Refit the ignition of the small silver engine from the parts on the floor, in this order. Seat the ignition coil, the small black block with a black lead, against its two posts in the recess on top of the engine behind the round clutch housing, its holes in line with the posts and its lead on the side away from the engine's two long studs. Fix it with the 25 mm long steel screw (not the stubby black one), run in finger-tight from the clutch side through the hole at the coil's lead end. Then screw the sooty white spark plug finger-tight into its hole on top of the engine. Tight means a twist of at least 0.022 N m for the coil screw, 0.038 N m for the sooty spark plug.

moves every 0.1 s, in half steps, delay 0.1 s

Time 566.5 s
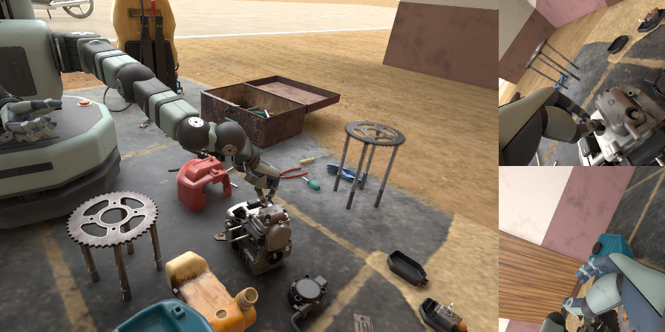C530 R412556383596471500511535407034t513516605i519563605m506562605r491534555e322586373 L516615405502600498416501446000t513469604i513452605m506462553r492464547e436554431

L500502504500522500500t500487495i503515494
L498500504500528500500
L496500502500528500500
L496500502500528500500
L498500502502528500500
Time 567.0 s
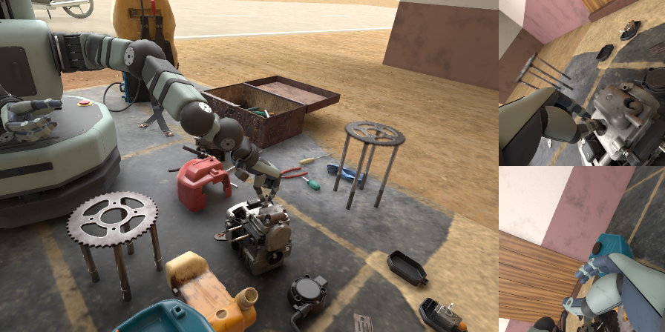C530 R412556383596471500511535407034t513516605i519563605m506562605r491534555e322586373 L516615405502600498406501467000t512468604i515452605m506462553r492464547e442539438

L498500502500528500500
L498500504500528500500
L500500504500528500500
L500502502500528500500t503487496
L502502502500528500500
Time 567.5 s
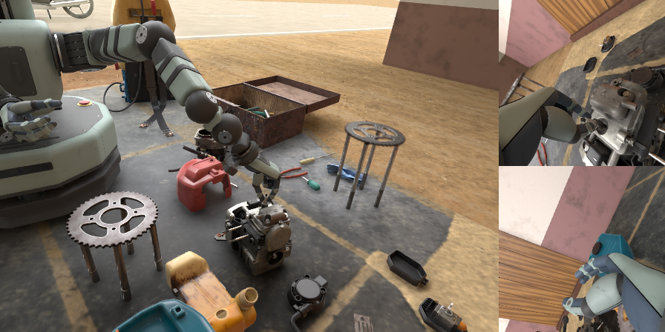C530 R412556383596471500511535407034t513516605i519563605m506562605r491534555e322586373 L515615405501600497400501493000t511468604i515452605m506462553r492464547e446532447

L502502500500528500500
L500502500500528500500
L500502502500528500500
L500500500500528500500e513500525
L500502500502528500500
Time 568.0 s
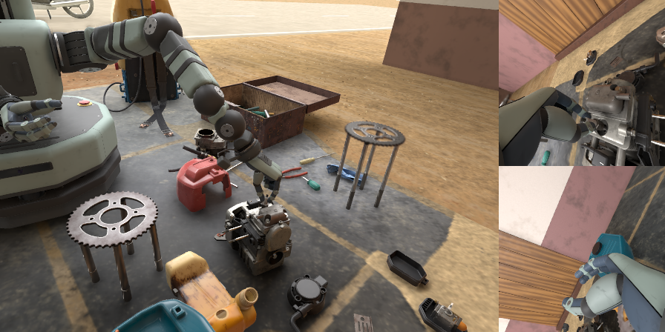C530 R412556383596471500511535407034t513516605i519563605m506562605r491534555e322586373 L516615405500600497401501517000t513468604i515452605m506462553r492464547e448529452

L498502498500528500500
L498502500500526500500
L498504504500524500500
L498504504500520500500
Lt504487495
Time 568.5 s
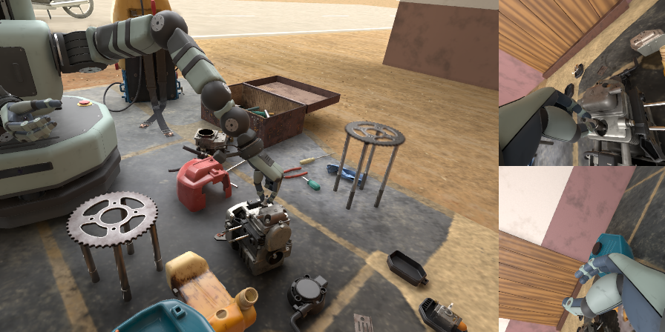C530 R412556383596471500511535407034t513516605i519563605m506562605r491534555e322586373 L516615405500600497409501541000t512468604i515452605m506462553r492464547e451528459

L500504502500504500500
hold
L498504502
hold
hold
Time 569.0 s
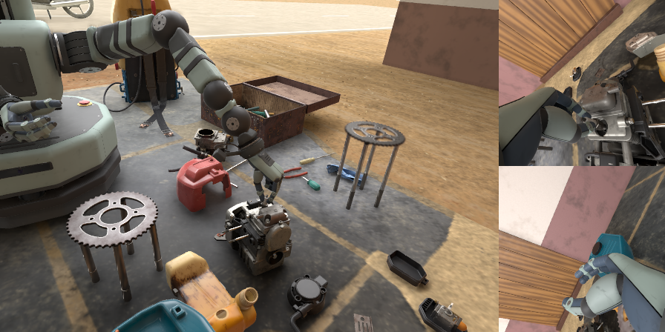C530 R412556383596471500511535407034t513516605i519563605m506562605r491534555e322586373 L516615405500600497410502543000t513468604i515452605m506462553r492464547e451528460

L500504500
hold
L498504498
L498504500
hold
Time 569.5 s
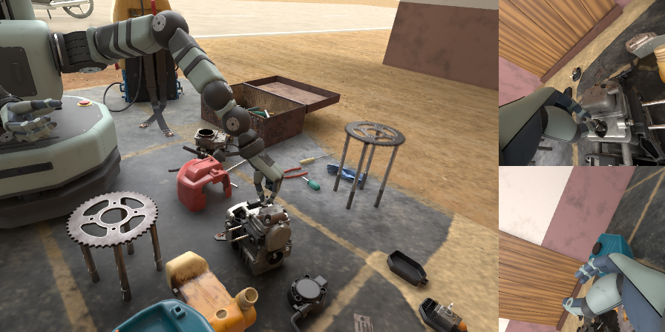C530 R412556383596471500511535407034t513516605i519563605m506562605r491534555e322586373 L516615404500600496410502543000t513468604i515452605m506462553r492464547e451528460

hold
L498504504
L498502506
L498502506
L498500506
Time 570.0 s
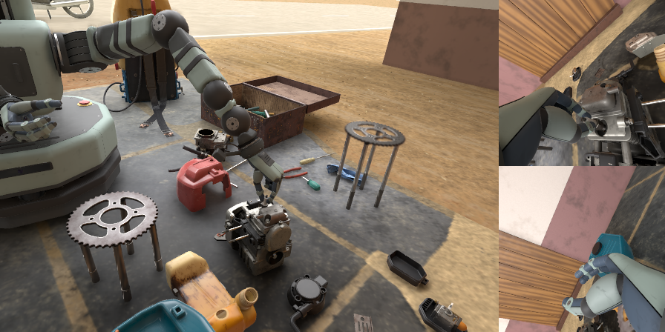C530 R412556383596471500511535407034t513516605i519563605m506562605r491534555e322586373 L516614405500600497410501543000t514468604i515452605m506462553r492464547e451528460

L498498504
L500496502
L500494502
L500494502
hold
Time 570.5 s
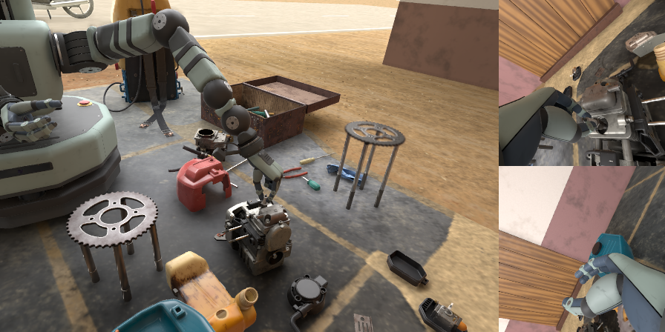C530 R412556383596471500511535407034t513516605i519563605m506562605r491534555e322586373 L515614406500600497410501543000t514469604i515452605m506462553r492464547e451527461

hold
L500496500
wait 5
L498498498
hold
hold
hold
L500498502
L502498502
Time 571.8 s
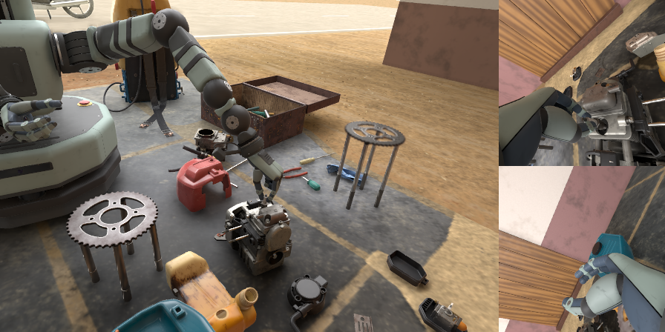C530 R412556383596471500511535407034t513516605i519563605m506562605r491534555e322586373 L515614405500600497410501543000t514469604i515452605m506462553r492464547e451527460

L502500500
L500500500
L500498500
hold
hold
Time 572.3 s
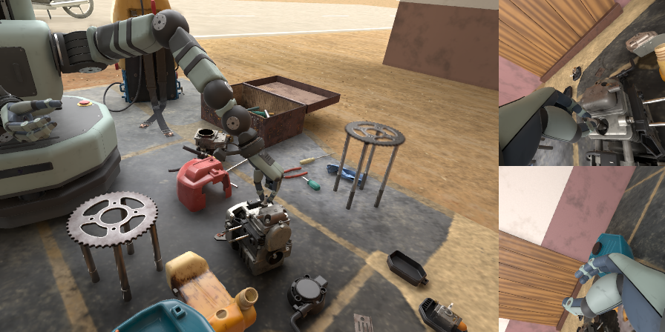C530 R412556383596471500511535407034t513516605i519563605m506562605r491534555e322586373 L516614405500600497410501543000t514469604i515452605m506462553r492464547e451528460

L500498500
L502498500
hold
L498500502
hold
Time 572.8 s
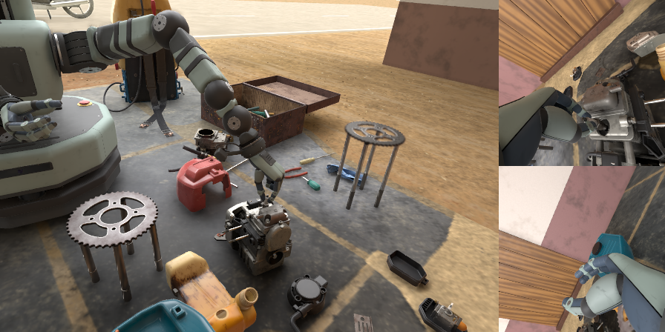C530 R412556383596471500511535407034t513516605i519563605m506562605r491534555e322586373 L516614405500600497410501543000t515469604i515452605m506462553r492464547e451528460

L498500500
hold
hold
hold
L498500500
L498504500
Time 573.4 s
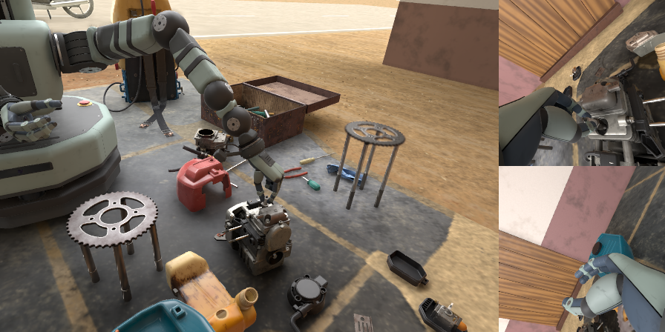C530 R412556383596471500511535407034t513516605i519563605m506562605r491534555e322586373 L516615405500600497410501543000t515469604i515452605m506462553r492464547e451528460

L500504500
L500502502
L498502500
L500502500
hold
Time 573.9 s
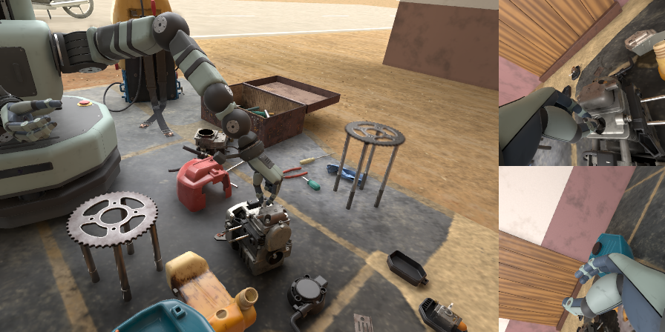C530 R412556383596471500511535407034t513516605i519563605m506562605r491534555e322586373 L516617405500600497410501543000t515470604i515453605m506462553r492464547e451529460

hold
L500500502502514500500
L500500502502530498500
L500500500502536498500
L500500500502538498500
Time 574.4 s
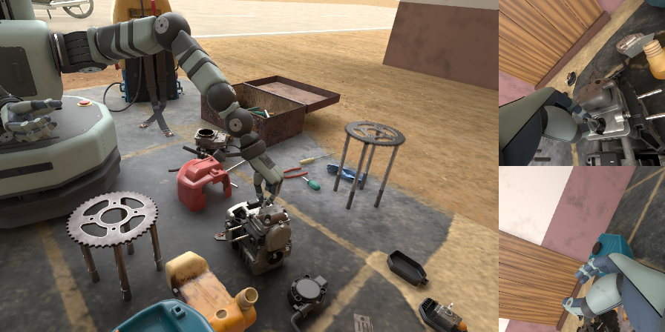C530 R412556383596471500511535407034t513516605i519563605m506562605r491534555e322586373 L516616405500600498418501558000t515470604i515453605m506462553r492464547e452529462

L500500500502538498500
L502500500502536500500
L502500500502536500500
L500500500502536500500
L500498500502536500500
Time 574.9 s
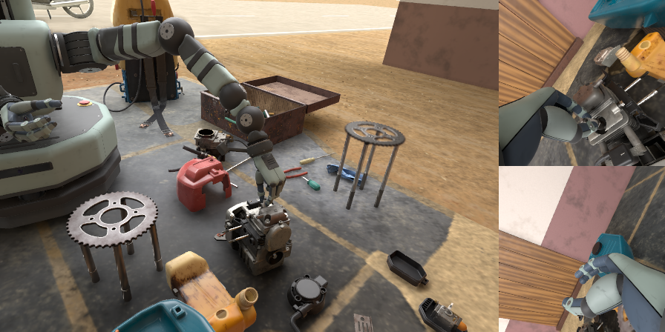C530 R412556383596471500511535407034t513516605i519563605m506562605r491534555e322586373 L516616405500600500441500581000t516470605i515454605m506462553r492464547e453532464

L500500500500536500500
L500500500498536500500
L500498498500538500500
L500498498500538500500
L500498498500534498500
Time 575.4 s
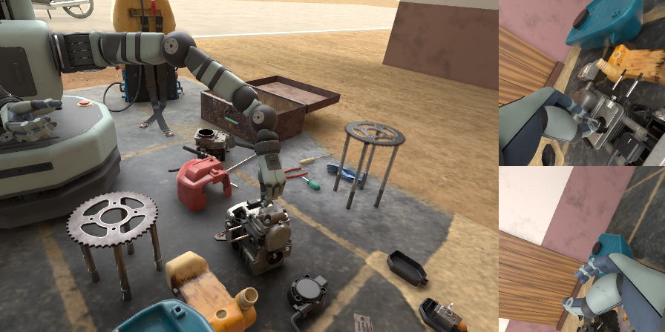C530 R412556383596471500511535407034t513516605i519563605m506562605r491534555e322586373 L516616405500600500476500597000t517470605i515454605m506462553r492464547e455543464

L500498500500520498500t499485495i501512495
hold
hold
L496492500t498489496i500509496
L492488502500494500500t499496499i500503499
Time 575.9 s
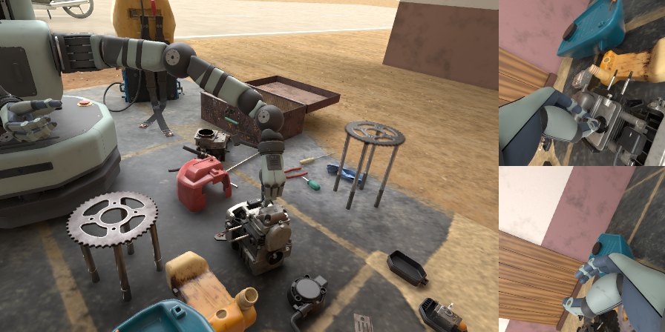C530 R412556383596471500511535407034t513516605i519563605m506562605r491534555e322586373 L516616405501600500485500599000t517470605i515453605m506462553r492464547e455546463

L494488500498464500500t501501500i501500500
L496488500498430500500i501501500
L498490502498410500500t502501500i501500500
L500496504500400500500t501501500
L500498502500396500500t500504500i500497499
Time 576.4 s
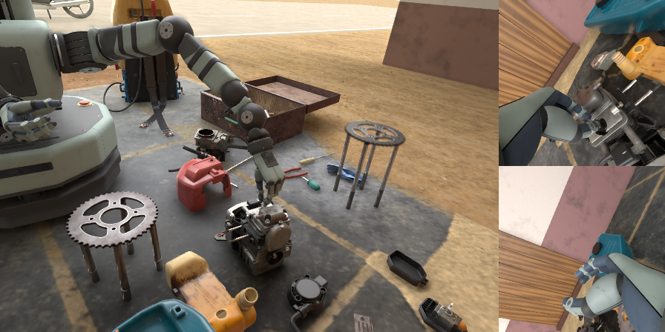C530 R412556383596471500511535407034t513516605i519563605m506562605r491534555e322586373 L515615405500600499429500570003t517471605i516451606m506462553r492464547e452529462

L498496502500394500500t500503500
L498496502500396500500
L498496500500396500500t499501500i499499500m500500501r500501501
L496500498500408500500t497500500i498499501m500501505r500501504
L496502498500428500500i498498501r500500505e459574417
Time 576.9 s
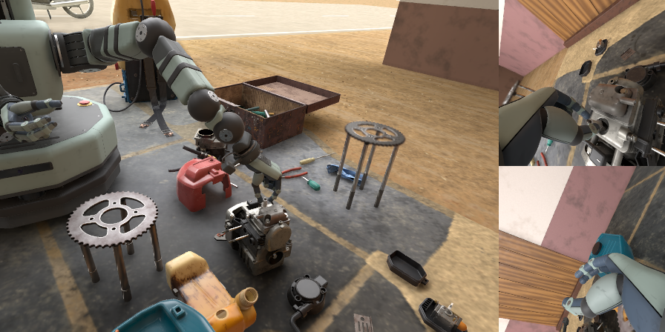C530 R412556383596471500511536407034t513516605i519563605m506562605r491534555e322586373 L516615405500600500402500482007t516474605i514448605m506462554r492465548e443535441

L496502500500438500500t497500500m500500505r500500506e458588429
L498500498498446500500m500499503r500501505e469602452
L494500494498468500500m500499503
L494498496500490500500t499500500r500501502
L498496500
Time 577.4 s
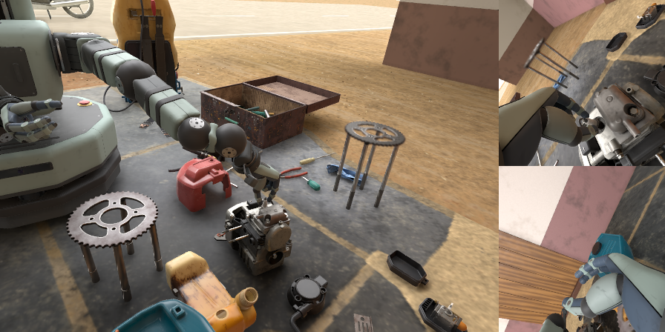C530 R412556383596471500511535407034t513516605i519563605m506562605r491534555e322586373 L515616405500600500416500446008t513474605i513447606m506462560r492466555e436553431

Lm500500501
hold
Lm500501501
hold
L500496504
Lm500501501
hold
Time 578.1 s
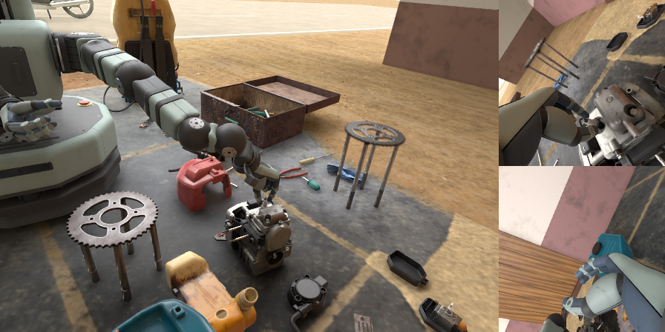C530 R412556383596471500511535407034t513516605i519563605m506562605r491534555e322586373 L515616405500600500416500446007t513475605i513447606m506463562r492466555e436553431

L498498502
hold
Lt500496500i500504500
Lt499494500i500506500
Lt500494500
Lt500494500i500501500
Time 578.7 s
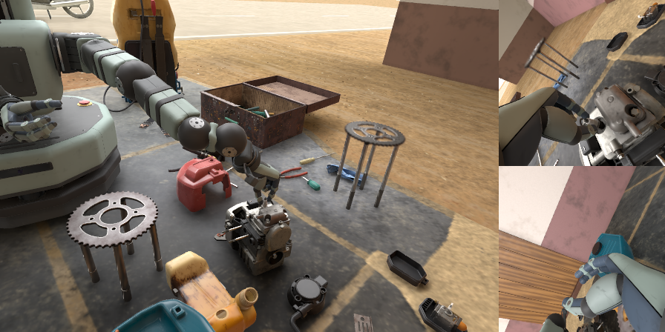C530 R412556383596471500511535407034t513516605i519563605m506562605r491534555e322586373 L515616405500600500416500446003t513472605i513449606m506464562r492466555e436552431

Lt500498499i500504499
Lt501494497i502509497m500500499
Lt501489496i502515495m500500497r500500498
Lt502485494i503517493
Lm500500497r500500497
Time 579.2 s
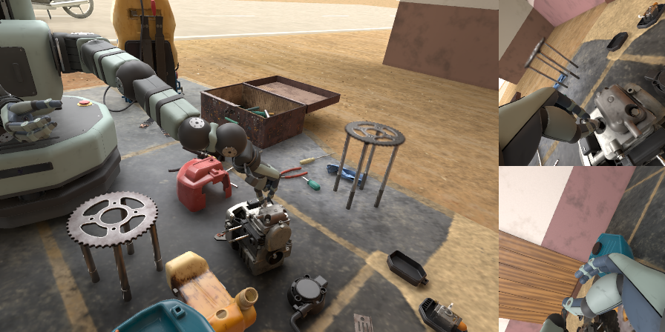C530 R412556383596471500511535407034t513516605i519563605m506562605r491534555e322586373 L515616405500600500416500446000t513469604i513452606m506464560r492466554e436552431

Li503516494m500500497
L498498504500510500500r500500498
L500498506500532500500m500500497r500500498
L500498504502550500500e532420542
L498498502502556498500t500486495m500500497r500500498
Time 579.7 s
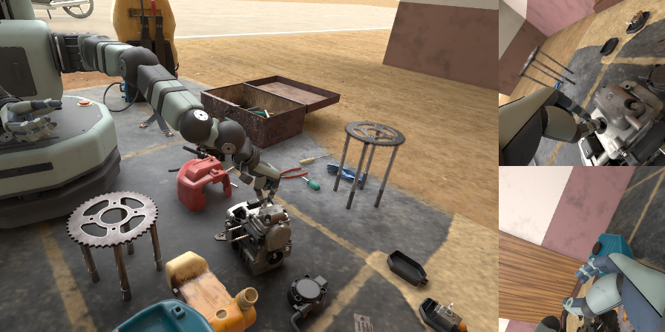C530 R412556383596471500511535407034t513516605i519563605m506562605r491534555e322586373 L515616406500600500406500465000t514469604i514453606m506463556r492466551e440541436

L500498502502572498500
L500500502500592500500m500500498r500499498e541440593
L500500502500602500500
L500500502500602500500
L500500502502604502500t500486495m500499499r500499499
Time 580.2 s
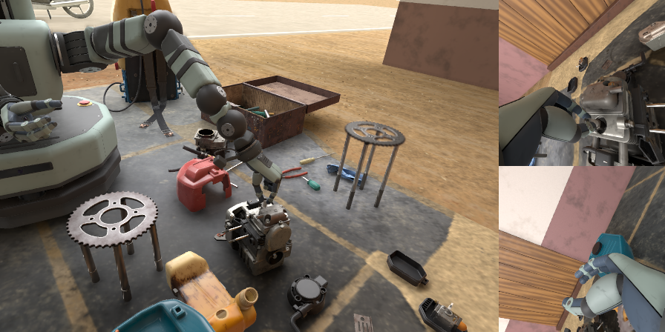C530 R412556383596471500511535407034t513516605i519563605m506562605r491534555e322586373 L515616405501600500411501546000t513469604i514452606m506463554r492465548e450527457

L500500502502606500500
L500500502500602500500
L498500500500594500500
L498500500500574500500
L498500502500540500500
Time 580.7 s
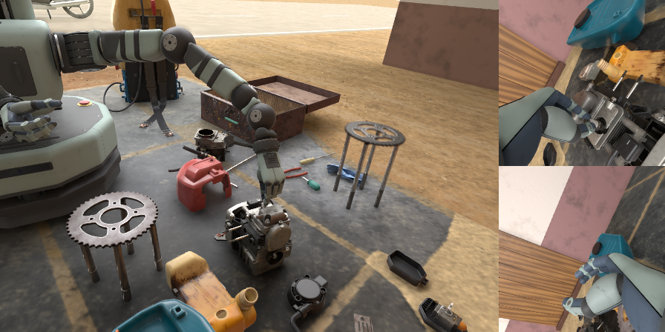C530 R412556383596471500511535407034t513516605i519563605m506562605r491534555e322586373 L516615405501600500474500597000t513469604i514453606m506462553r492465548e454537464

hold
L498500502
hold
Lt502491497i501509497
L498496502t500499500i500502500
L496496502500486500500t500501500i500499500
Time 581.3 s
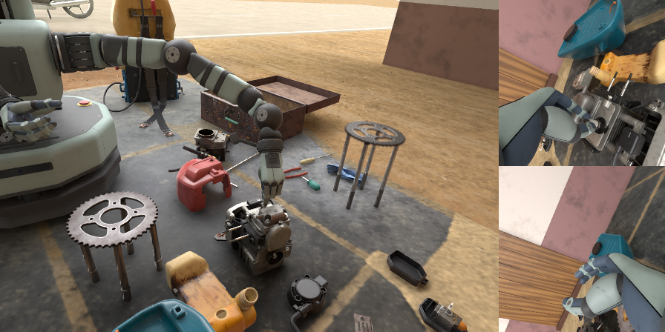C530 R412556383596471500511535407034t513516605i519563605m506562605r491534555e322586373 L515615405500600500484500599000t513469604i514451606m506462553r492465548e455544464

L498496500500450500500
L498496500500420500500t500501500i500500499
L500496502500404500500t500501500
L500496504500398500500t501504500i500497500e480458471
L500496502500396498500t500503500i500497500
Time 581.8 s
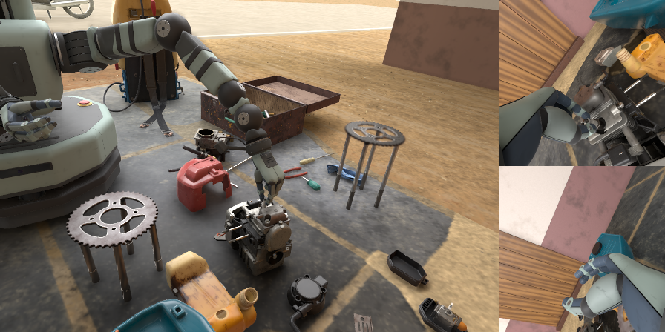C530 R412556383596471500511535407034t513516605i519563605m506562605r491534555e322586373 L515615405499600500423500564004t512472605i514449606m506462553r492465548e451527460

L500496500500396498500
L498496500500394500500m500500502r500501502
L498496500500398500500i499500500m500500505r500501504
L498498498500416500500m500502506r500501505
L496500500500434500500i499501499m499501506r500501505e464580430
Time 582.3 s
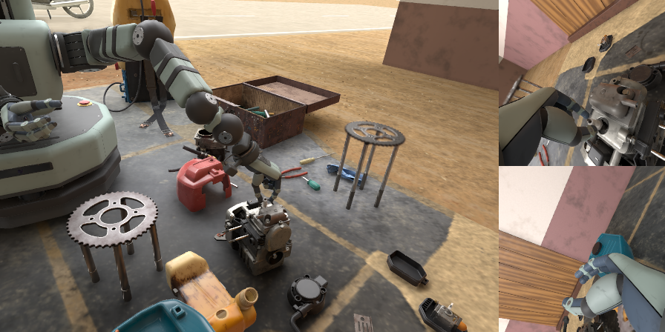C530 R412556383596471500511536407034t513516605i519563605m506562605r491534555e322586373 L516615405500600500401500484007t512473605i514447606m506463556r492466550e444532444

L498500502498442500500e463592440
L496496496498452500500m500500502r500500503e470598458
L494496492500474500500m500500502
L494496496r500500501
hold
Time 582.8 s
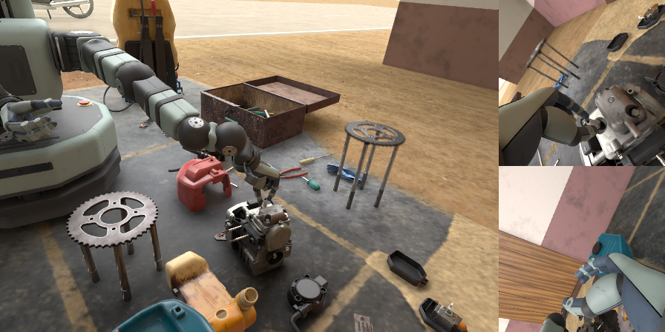C530 R412556383596471500511536407034t513516605i519563605m506562605r491534555e322586373 L515615405500600500416500446006t512474605i513447605m505464562r492466555e436554431

Lm500499501
Lt500497500i500501500
L500500502t500495500i500504500
L500502502t500495500
Lt500495500i500504500
L500498502500506500500t500498500i500501500
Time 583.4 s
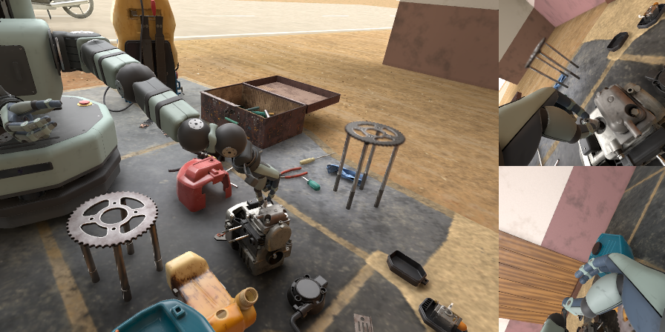C530 R412556383596471500511535407034t513516605i519563605m506562605r491534555e322586373 L515616405500600500416500446000t512470605i513450606m505463563r492466556e436554431

Re498500498 L500498506500526500500t501494498i501506498m500500499r500500499e513436513
L500500506500544500500t502489496i502511496m500500497r500500497
L498498502500552498500t501484494i502513495e533418550
L500496500502560498500m500500497
L502496500502580500500m500500497r500500498
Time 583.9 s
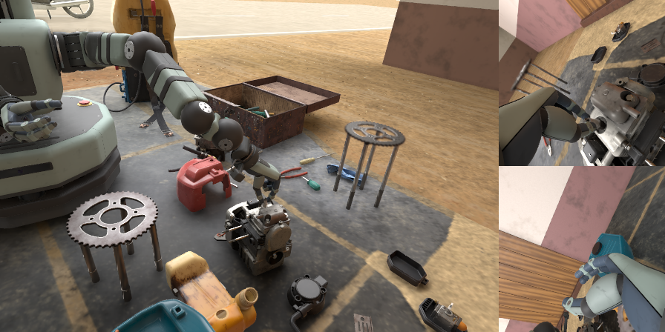C530 R412556383596471500511535407034t513516605i519563605m506562605r491534555e322586373 L515616405500600500401500483000t513469605i513452605m505463560r492466553e443534441

L500498502500596500500r500500498
L500498502500604500500m500500497r500500498
L500498500500606500500i502513495r500500498
L500498500500604500500
L498498500500604500500m500500498r500500498
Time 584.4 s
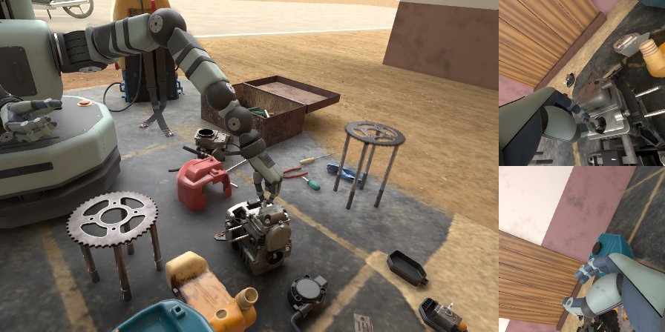C530 R412556383596471500511535407034t513516605i519563605m506562605r491534555e322586373 L515616405500600500429500570000t512468604i513452605m505463556r492466550e451528460

L498498500500598500500t501489496i502510496m500500498r500499498
L496498498500588500500t502491497i502509497m500500498
L498498502500558500500m500500498e514574509
L498498504500522500500t503489496i502510496m500499498r500499499
L496498502t502488496i501512496
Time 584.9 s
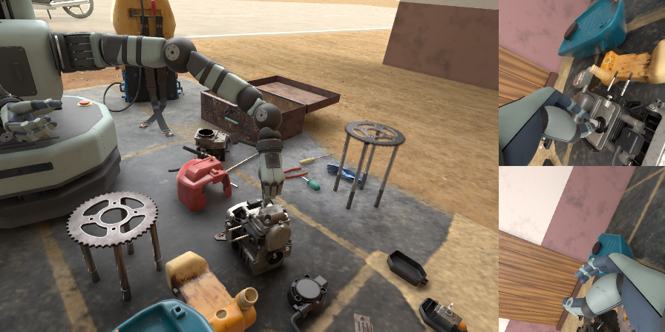C530 R412556383596471500511535407034t513516605i519563605m506562605r491534555e322586373 L516616405501600500485500599000t512468604i514451605m506463553r492465548e455544464

Lt503487496i502514495r500499499
Lt502489496i501512495
L498496500t501496498i501505498
L498496500500496500500t500501500i501500500r500501500
L498496498500468500500i501499500
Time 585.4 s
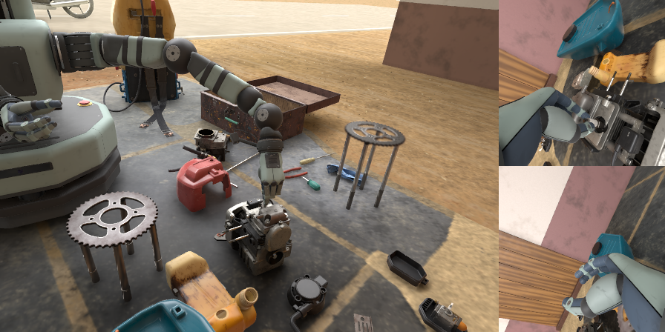C530 R412556383596471500511536407034t513516605i519563605m506562605r491534555e322586373 L515616405500600500484500599000t511469604i514450605m506462552r492464547e455543464

L498496498498432500500t500501500
L498494502498408500500t501501500i500499500e479420483
L500496504500400500500t501502500i499498500
L500496502500396500500i499498500
L500496500500396500500
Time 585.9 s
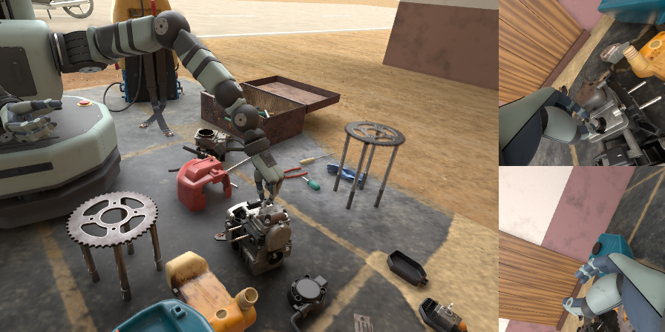C530 R412556383596471500511535407034t513516605i519563605m506562605r491534555e322586373 L515615406499600499417500556004t512471604i514448605m506462552r492465547e450527458

L498496500500394498500t501502500m500499503r500501504
L498496500500394498500m500501504
L498498498500404500500t501502500m500502507r500501505
L496500498500422500500m500501504r500500505
L496500500498436500500e464586434
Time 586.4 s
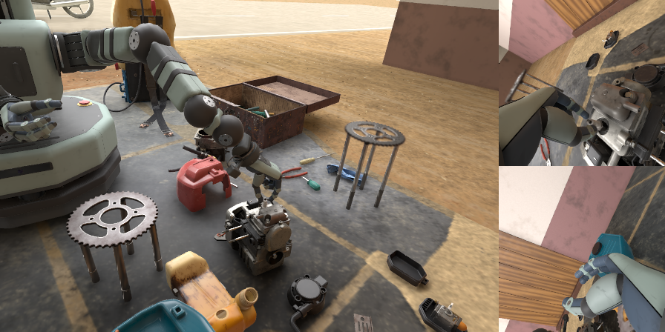C530 R412556383596471500511536407034t513516605i519563605m506562605r491534555e322586373 L516615406500600500405500470006t513474604i513447605m506463558r492466553e441539437

L496498500498446500500m500500502e469594450
L494496494500466500500r500500501
L494498494500488500500r500500501
Lm500500502
hold
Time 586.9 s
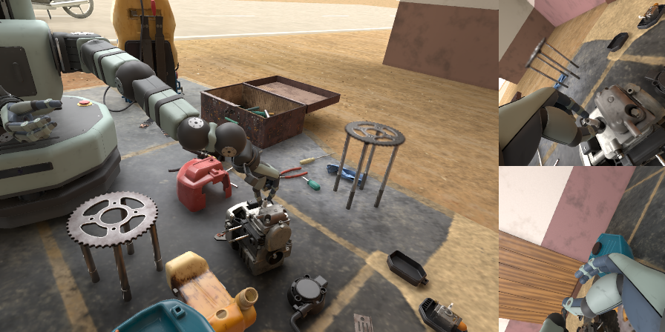C530 R412556383596471500511535407034t513516605i519563605m506562605r491534555e322586373 L515615405500600500416500446006t513474604i513447605m506463561r492466555e436553431

Lt500499500i500501500
L498498502t500495500i500505500
L498500502
Lt500495500
L500500502500502500500t500496500i500500499
L502500504500522500500t500499499i501504499
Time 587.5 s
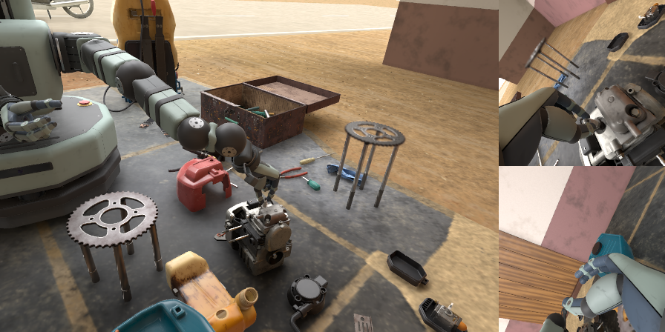C530 R412556383596471500511535407034t513516605i519563605m506562605r491534555e322586373 L515616405500600500416500446001t513470605i513450606m506463562r492466555e436552431

L500502506502544500500t501493497i502509497m500500499r500500499
L498498504502556500500t501487495i502513496m500500497r500500497
L500498500502566500500t501485495i502514495e536426568
L500498500502584500500t500486495m500500497
L500498502500600500500m500500497r500500498
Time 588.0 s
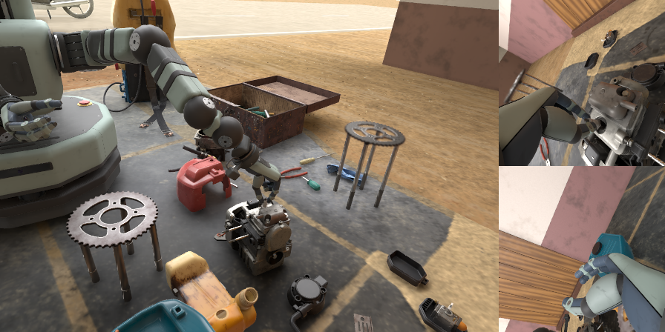C530 R412556383596471500511535407034t513516605i519563605m506562605r491534555e322586373 L515616405500600501400500501000t514469604i513453605m506463559r492466553e445531446

L498498502500604500500r500500498
L498498502500604500500m500500497r500500498
L498500502500606500500
L498500502500604500500m500500498r500500498
L498498500500596500500t500488496m500500498
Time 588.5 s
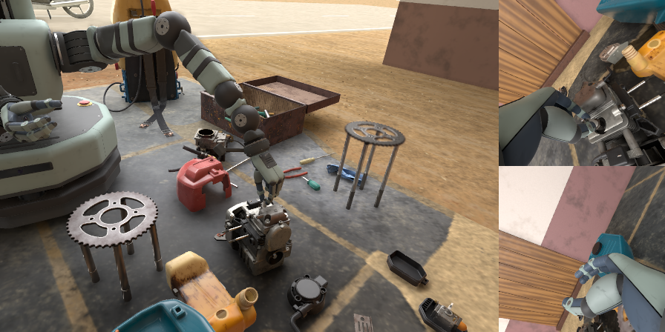C530 R412556383596471500511535407034t513516605i519563605m506562605r491534555e322586373 L515616405500600500445501584000t513468604i513452605m506463555r492466550e453531463

L498498500502588500500
L498498502500554500500i503514494m500499498r500499498
L498498504500518500500
hold
hold
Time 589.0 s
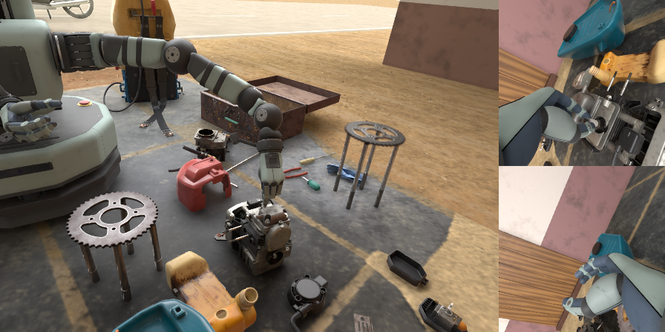C530 R412556383596471500511535407034t513516605i519563605m506562605r491534555e322586373 L515616405501600500485500599000t512468604i515452605m506462553r492465548e455544464

Lt501494498i500508497
L496496500500492500500t501499500i500501500
L498496500500460502500t501501500i500499500
L498496500500426502500t501501500
L500496502500406500500t501501500i500499500
